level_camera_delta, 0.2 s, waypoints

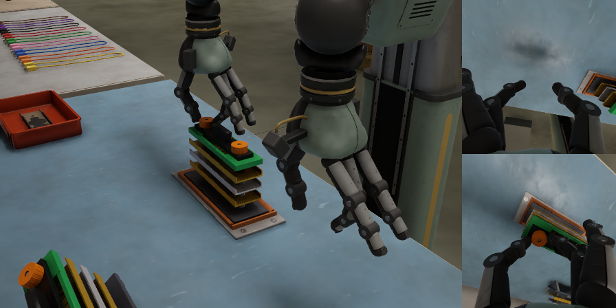R -50 348 858, 0 100 -1, 90 -1 -45, 24, tips 0 -22 144, 23 78 145, 0 20 147, -23 78 145. L 103 340 529, 0 100 0, -64 0 77, 44, tips 0 32 145, 23 -103 129, 0 -30 147, -23 -101 131. Base. Camera 488, -1 45 90, 100 1 0

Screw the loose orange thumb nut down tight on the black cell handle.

R501500501500499500502t500498500i500500499m500501499r500500500 L500500499500500500501t500500500i500501501m500500500r500498498 B500500500
